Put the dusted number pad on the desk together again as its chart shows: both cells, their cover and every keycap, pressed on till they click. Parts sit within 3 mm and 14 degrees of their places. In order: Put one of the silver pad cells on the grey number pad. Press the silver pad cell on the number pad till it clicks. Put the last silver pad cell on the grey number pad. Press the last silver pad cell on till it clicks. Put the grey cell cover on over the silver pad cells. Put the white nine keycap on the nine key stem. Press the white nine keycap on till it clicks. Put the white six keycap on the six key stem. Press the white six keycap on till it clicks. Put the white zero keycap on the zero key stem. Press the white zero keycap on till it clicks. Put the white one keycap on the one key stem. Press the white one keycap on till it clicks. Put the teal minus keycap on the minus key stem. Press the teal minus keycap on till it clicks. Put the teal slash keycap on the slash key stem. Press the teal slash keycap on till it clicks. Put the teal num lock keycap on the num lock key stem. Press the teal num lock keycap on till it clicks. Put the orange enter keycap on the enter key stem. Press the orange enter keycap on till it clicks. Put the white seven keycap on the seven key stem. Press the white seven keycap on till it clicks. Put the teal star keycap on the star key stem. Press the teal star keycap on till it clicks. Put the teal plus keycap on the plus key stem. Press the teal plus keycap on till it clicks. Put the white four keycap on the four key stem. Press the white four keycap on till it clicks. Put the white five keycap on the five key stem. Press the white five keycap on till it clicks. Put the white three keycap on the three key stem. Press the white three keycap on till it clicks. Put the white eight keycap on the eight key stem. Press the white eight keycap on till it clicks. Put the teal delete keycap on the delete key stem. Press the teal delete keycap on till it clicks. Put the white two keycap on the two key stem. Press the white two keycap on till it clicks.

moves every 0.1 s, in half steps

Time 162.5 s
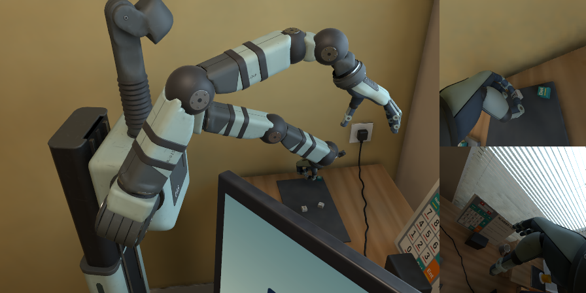C534 R575622458500600500599500485081t513490603i518589604m503590605r489590602e482587437 L569756582500600500562499421006t514474591i515449592m506464556r492466550e531672537

L501458480502540501500t501493497m500500498r500500498
L504466469502558501500
L505478458503574499500m500499498r500499498
L504490451501586498500
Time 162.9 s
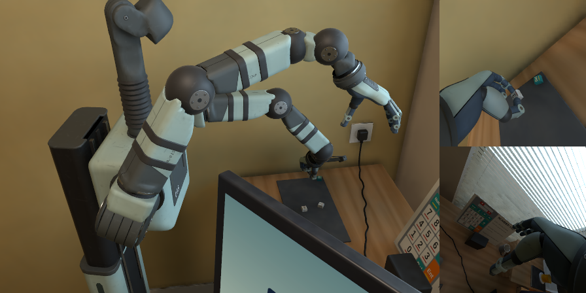C534 R575622458500600500599500485081t513490603i518589604m503590605r489590602e482587437 L570750575500600500521500402006t515475591i515449592m506463554r492466548e534652539

L501496447500594500500
L497498450502596501500
L490498451503596499500r500499499
L484498455501594498500
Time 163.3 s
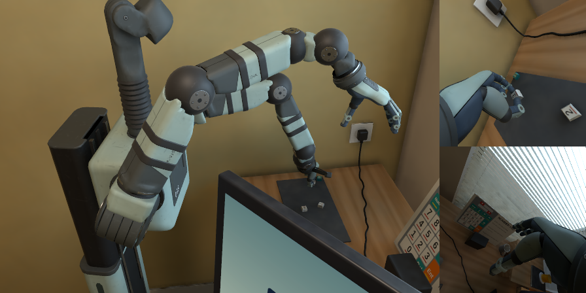C534 R575622458500600500599500485081t513490603i518589604m503590605r489590602e483587437 L570750565500600500453500412006t515475591i515449592m506463553r492465547e534639539

L475498455501594498500
L467498458500594500500
L457498460500594500500
L449498462501592498500
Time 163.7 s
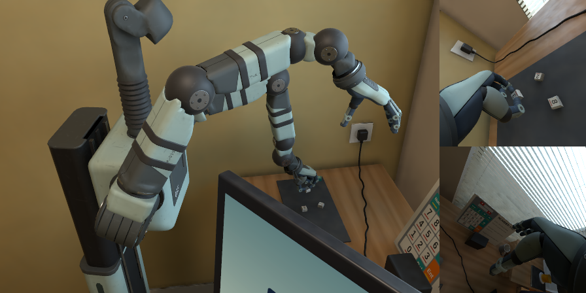C534 R575622458500600500599500485081t513490603i518589604m503590605r489590602e483587437 L563750556500600500408500461006t515475591i515449592m506463553r492464547e532633541

L440500467501590498500
L435500469500588500500
L425500471500590500500
L415500470500594500500e496544540
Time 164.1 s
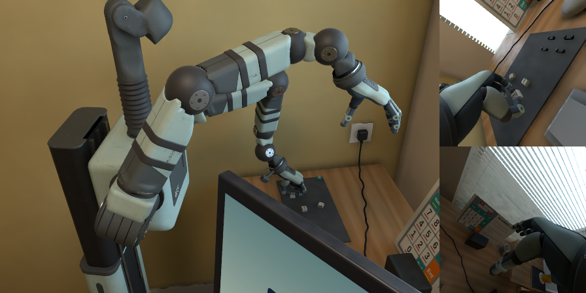C534 R575622458500600500599500485081t513490603i518589604m503590605r489590602e483587437 L549750549500600501403500523006t515475591i515449592m506463553r492464547e532637544

L404500469500598500500
L397500470500598500500
L390502471500598500500e492526530
L385504471500598500500e492520525
